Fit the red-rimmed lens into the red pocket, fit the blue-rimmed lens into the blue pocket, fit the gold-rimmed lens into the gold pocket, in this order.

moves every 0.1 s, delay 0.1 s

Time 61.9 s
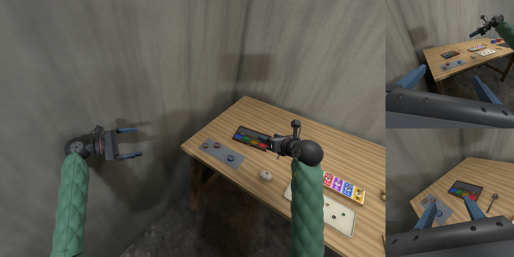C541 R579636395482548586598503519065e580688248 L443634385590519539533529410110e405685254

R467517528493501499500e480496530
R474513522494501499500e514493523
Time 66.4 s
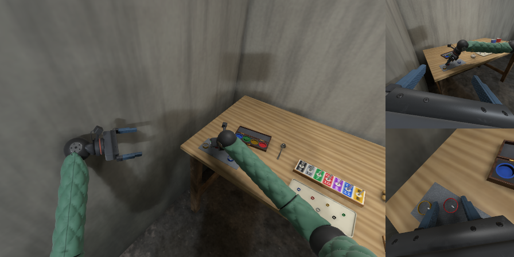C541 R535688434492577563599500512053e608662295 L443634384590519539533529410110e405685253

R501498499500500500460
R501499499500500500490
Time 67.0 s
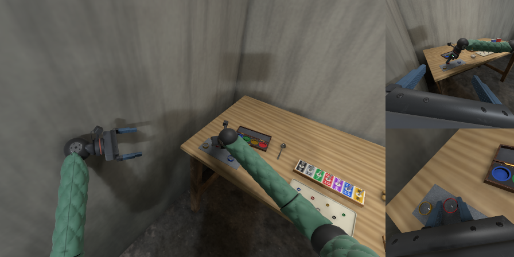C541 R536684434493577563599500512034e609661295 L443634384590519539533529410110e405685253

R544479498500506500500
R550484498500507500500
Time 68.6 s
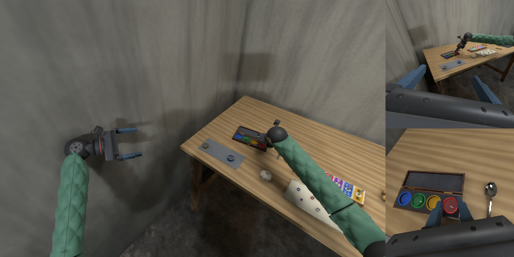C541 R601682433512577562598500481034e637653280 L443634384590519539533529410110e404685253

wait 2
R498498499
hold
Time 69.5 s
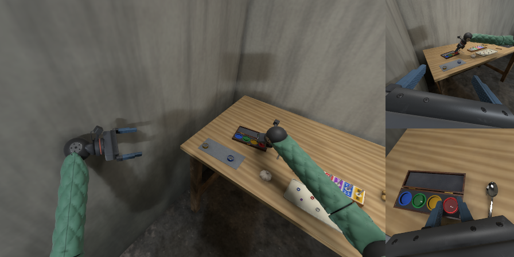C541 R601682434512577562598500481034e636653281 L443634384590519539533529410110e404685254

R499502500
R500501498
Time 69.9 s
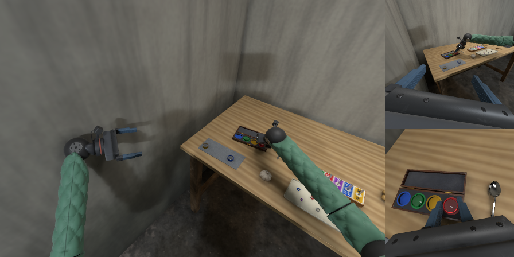C541 R601684434512577562598500481034e636653281 L443634384590519539533529410110e404685253

hold
R499499500
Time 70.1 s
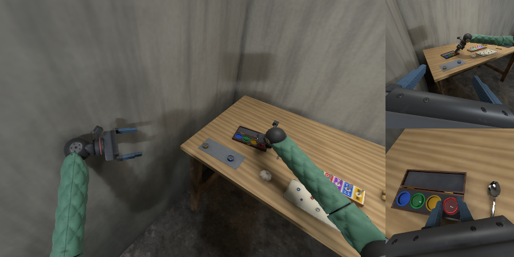C541 R601684434512577562598500481034e636653281 L443633384590519539533529410110e404685254

R499499499
hold
R500499498
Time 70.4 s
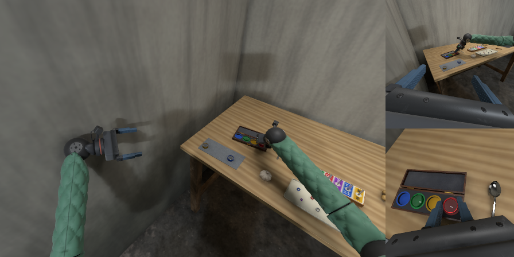C541 R600684434512577562598500481034e635653281 L443634384590519539533529410110e404685253

R500500499
hold
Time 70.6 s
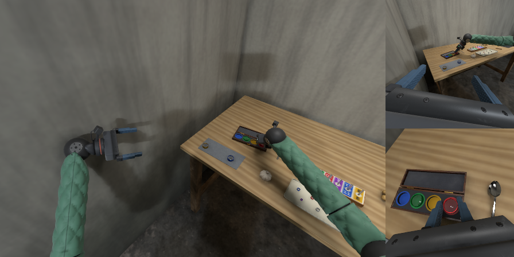C541 R601684434512577562598500481034e635654281 L443634384590519539533529410110e404685253

R499500499
R499501499
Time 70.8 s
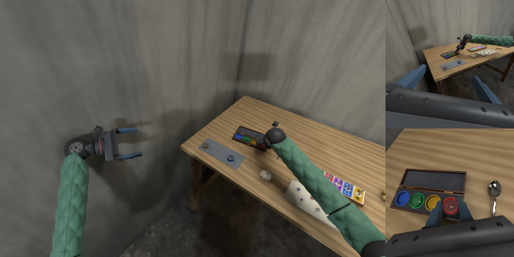C541 R601685434512577562598500481034e635654281 L443634384590519539533529410110e404685253

hold
hold
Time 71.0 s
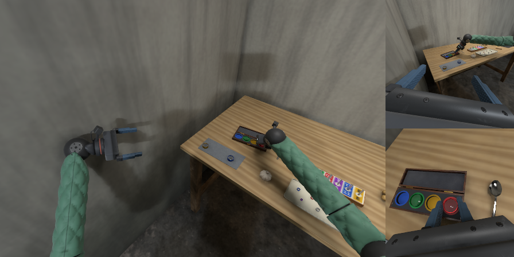C541 R601685434512577562598500481034e635654280 L443634384590519539533529410110e404685253

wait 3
R500499499
hold
hold
R500499499500500500510
R500499499500500500505
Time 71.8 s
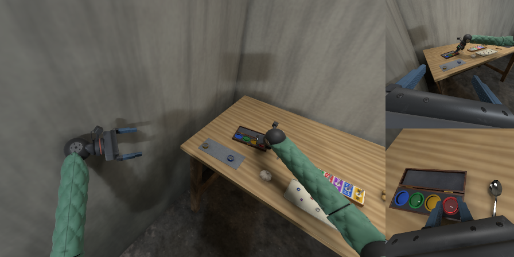C541 R601685434512577562598500481034e635654281 L443634385590519539533529410110e404685254

hold
hold
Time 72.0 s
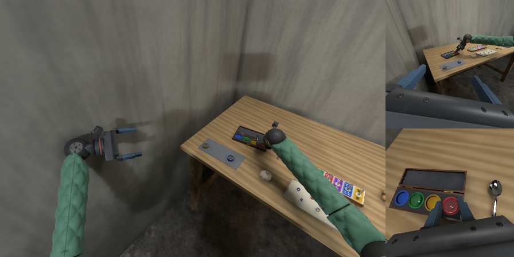C541 R601686434512577562598500481039e635654280 L443634385590519539533529410110e404685254

R499495499
R499491499
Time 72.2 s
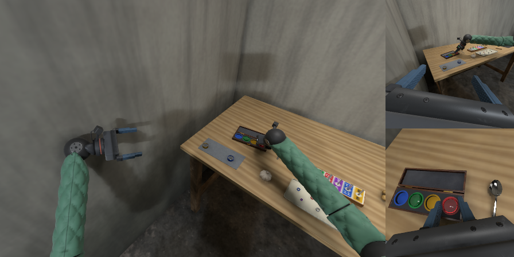C541 R601686434512577562598500481039e635654280 L443634384590519539533529410110e404685253

R496486497500499500500
R488481494500498500500
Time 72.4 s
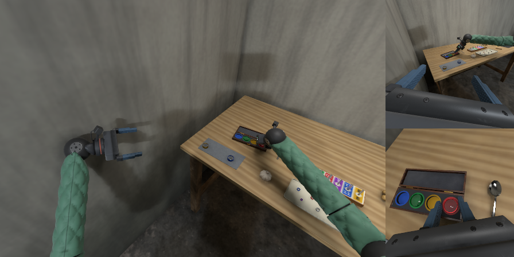C541 R601684434512577562598500481039e635654280 L443634384590519539533529410110e404685253

R477481489500496500500
R465484483500495500500
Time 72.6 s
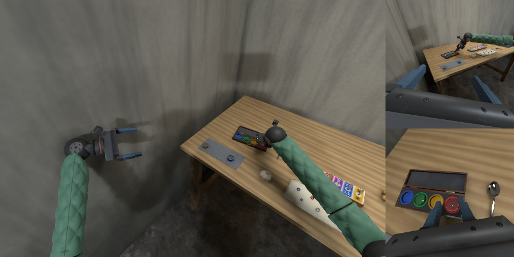C541 R598681433512577562598500482039e636653281 L443634384590519539533529410110e404685253

R458488479500494500500
R453491478500494500500
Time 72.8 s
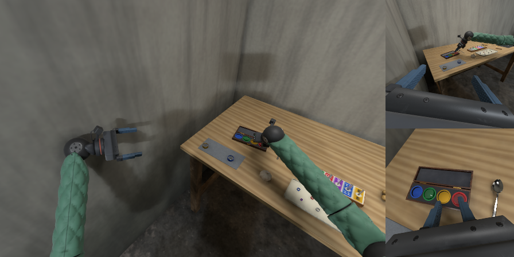C541 R591678429509577563599500486039e636653280 L443634384590519539533529410110e404685253

R454496478499494500500
R454499478499494501500
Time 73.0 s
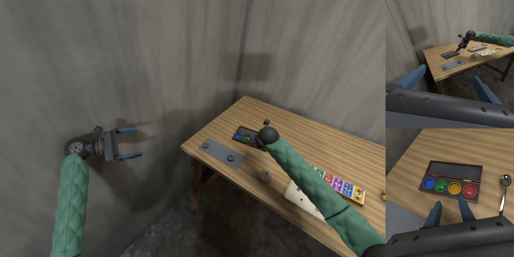C541 R581676425506577563600500490039e635655279 L443634384590519539533529410110e404685254

R454501478500494501500
R456502479500494500500
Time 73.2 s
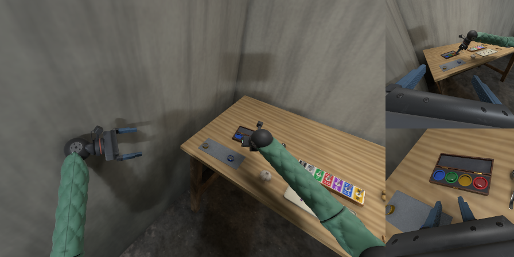C541 R572676420503578563600500495039e632657279 L443634385590519539533529410110e404685254

R461504481500494500500
R466507483500495500500
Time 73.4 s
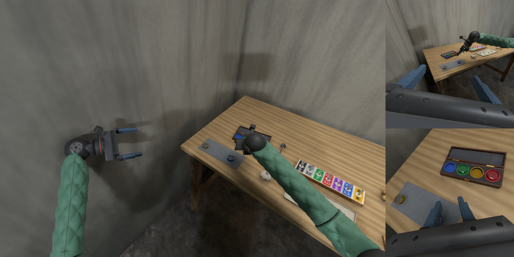C541 R562676416500578563600500499039e630659278 L443634385590519539533529410110e405685254

R475508487500497500500
R485509492500498500500
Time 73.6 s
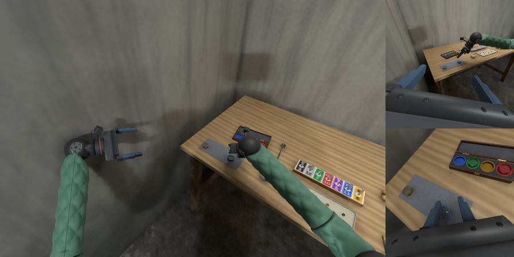C541 R555678412498577563600500503039e628661277 L443634385590519539533529410110e405685254

R493507496e499500502
R498503498500499500500e501498503
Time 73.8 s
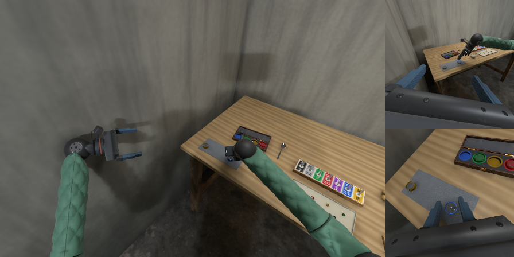C541 R551680411497578563600500505039e626662276 L443634385590519539533529410110e405685254

hold
R500498499
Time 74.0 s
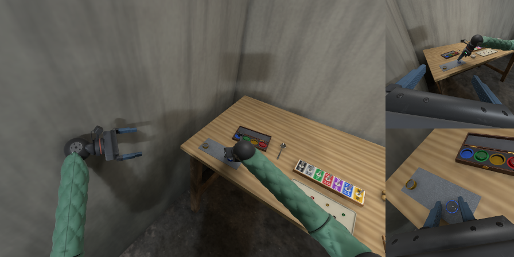C541 R550681410497578563600500505039e627662277 L443634385590519539533529410110e405685254

hold
hold
R500503499500500500514e501499503
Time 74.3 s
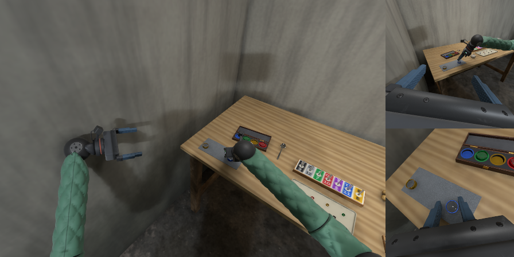C541 R550681410497578563600500505039e627662277 L443634385590519539533529410110e405685254

R500508499e503497504
R501511499e505495504
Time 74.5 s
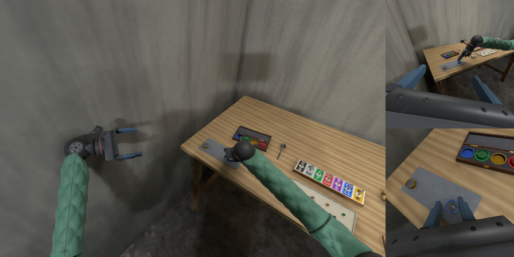C541 R550682410497578563600500505039e627661277 L443633385590519539533529410110e405685254

R501511499e505494504
R500509499e503496504
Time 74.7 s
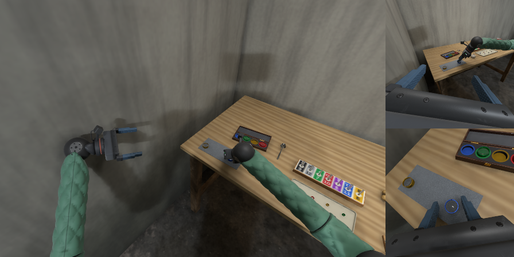C541 R551685410497578563600500505053e629660277 L443633385590519539533529410110e405685254

R500504499e501497504
R500502499e500498504
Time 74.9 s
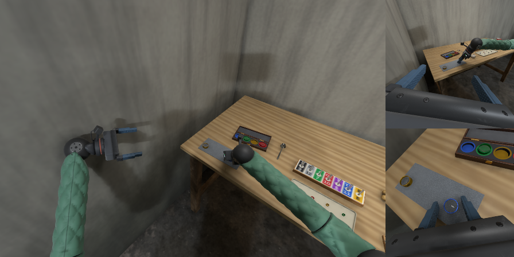C541 R550687410497578563600500505053e630659277 L443633385590519539533529410110e404685254

hold
hold
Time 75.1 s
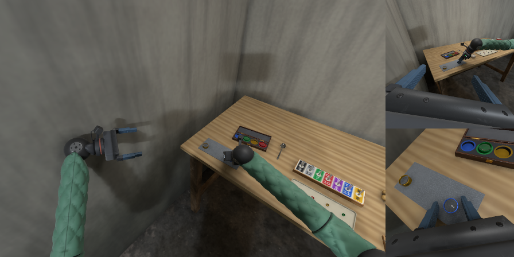C541 R550688410497578563600500505053e630659278 L443634385590519539533529410110e405685254

hold
R500498499
R500498499500500500460
R500498499500500500460
R500498499500500500460
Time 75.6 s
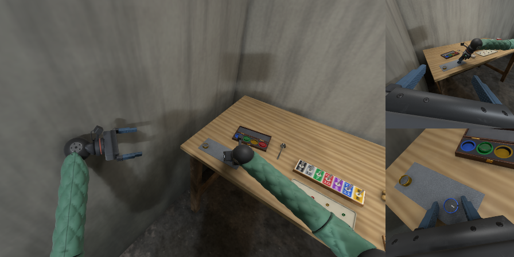C541 R550688410497578563600500505053e631659278 L443634385590519539533529410110e405685254

R500499499500500500460
R500499499500500500466
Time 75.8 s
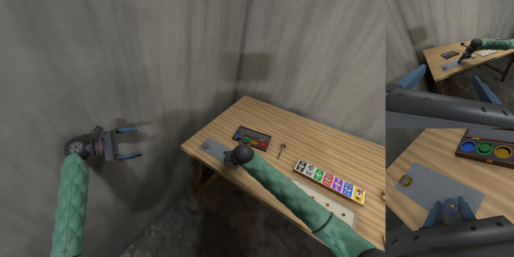C541 R550688410497578563600500505034e631659278 L443634385590519539533529410110e405685254

hold
R500497500
R501490501
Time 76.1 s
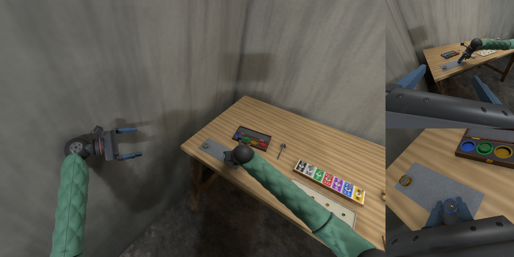C541 R550688410497578563600500505034e631659278 L443634385590519539533529410110e405685254

R503483505
R508477515500501501500
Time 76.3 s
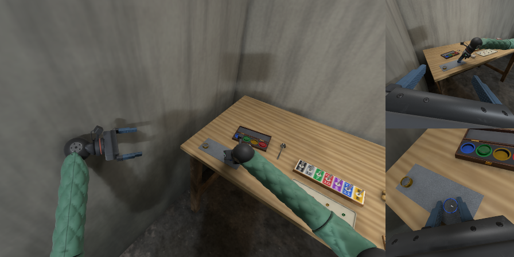C541 R551685411497578563600500505034e631658278 L443634385590519539533529410110e405685254

R512475526500502501500
R516480535500503500500
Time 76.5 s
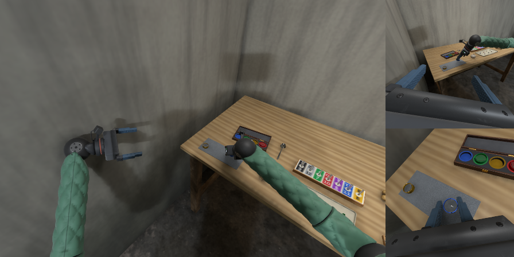C541 R553680415497578563600501504034e631657281 L443633385590519539533529410110e405685254

R519485540500503499500
R520491541501503500500
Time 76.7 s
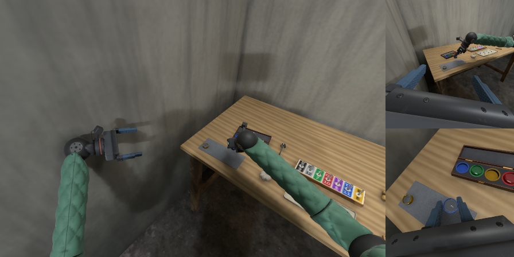C541 R557677424498578563600500502034e630655286 L443634385590519539533529410110e404685254

R520495541501503500500
R520499540
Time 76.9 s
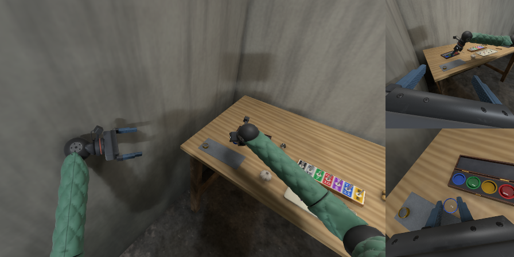C541 R561676433500578563600501500034e628652291 L443634384590519539533529410110e405685253

R519502538500502500500
R516507533500503500500
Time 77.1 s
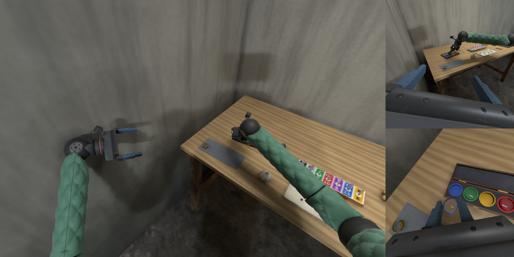C541 R565676442501578563600500499034e627650296 L443634384590519539533529410110e404685253

R513510525
R508510515501501500500
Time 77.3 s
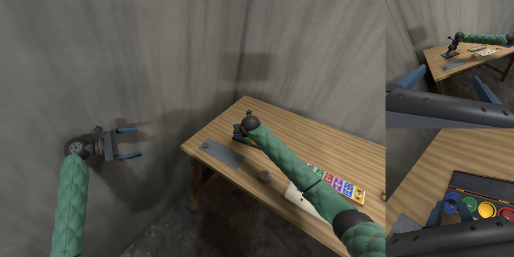C541 R569678449502578562600501496034e624648301 L443634384590519539533529410110e404685253

R503508506
R501504501
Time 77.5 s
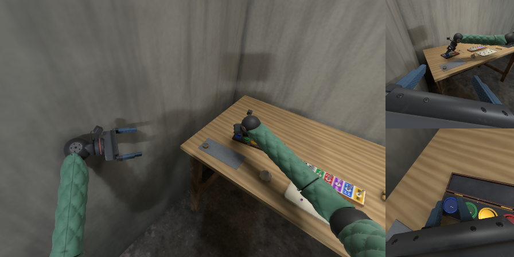C541 R570681451502578563600501496034e623648302 L443634384590519539533529410110e405685253

hold
hold
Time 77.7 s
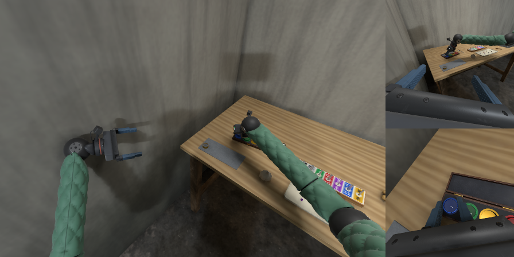C541 R570682452502578563600501496034e622648302 L443633384590519539533529410110e404685253

hold
R499501500
R498504501
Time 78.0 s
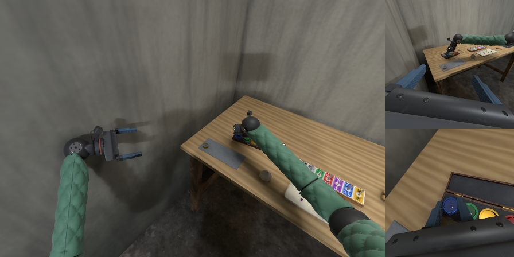C541 R570682452502578563600501496034e622648302 L443633384590519539533529410110e404685253

R498504500
R499502499
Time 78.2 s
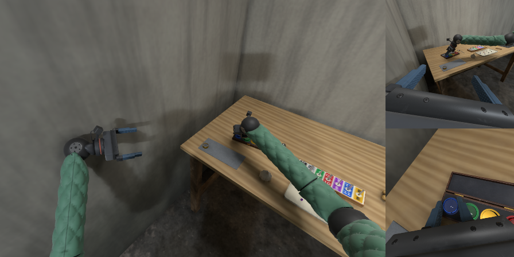C541 R570683452502578563600501496034e621649303 L443633384590519539533529410110e404685253

R500500499
hold
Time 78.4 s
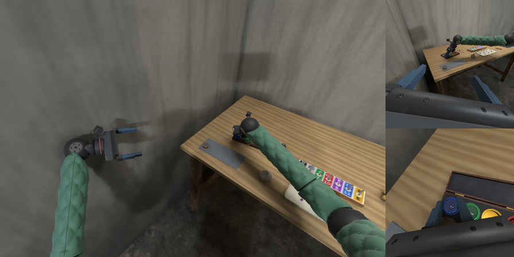C541 R570684452502578563600501496034e621649302 L443634384590519539533529410110e405685253

R500499499
R500500500
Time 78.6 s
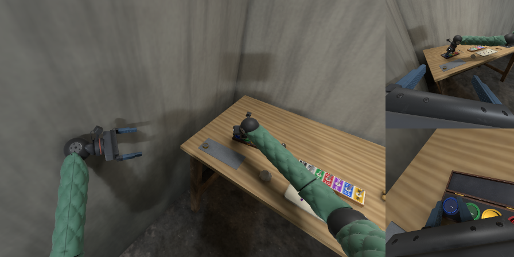C541 R570684452502578563600501496034e621649302 L443633384590519539533529410110e404685253

R500500499
hold
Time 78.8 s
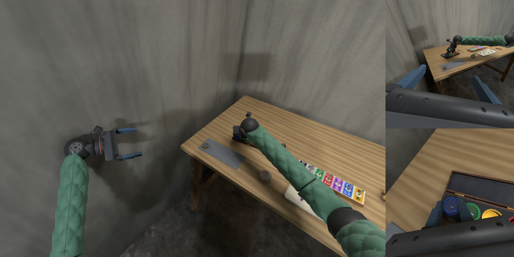C541 R570684452502578563600501496034e621649303 L443633384590519539533529410110e404685253

R500499498
hold
R500500499
hold
